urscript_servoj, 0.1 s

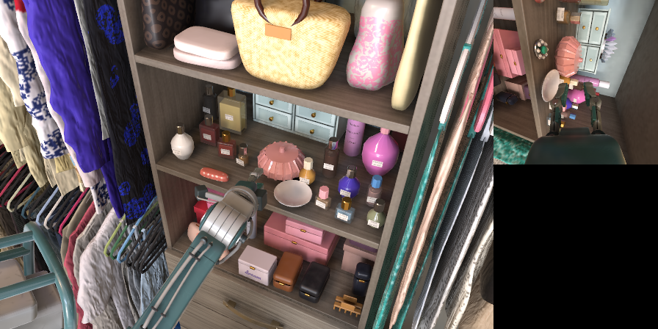R joints 8 -17 87 23 39 61, 465 -13 1468, 95 11 -28, 27 16 95, 24. Base. Camera -197 -336 2154, 67 35 -66, 45 -89 -2
servoj([0.1418, -0.2894, 1.5103, 0.3994, 0.6869, 1.0565])
rq_move(167)
set_base([0.000, 0.000, 0.0000])

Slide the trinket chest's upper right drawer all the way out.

servoj([0.1010, -0.2198, 1.4638, 0.2740, 0.5380, 1.2600])
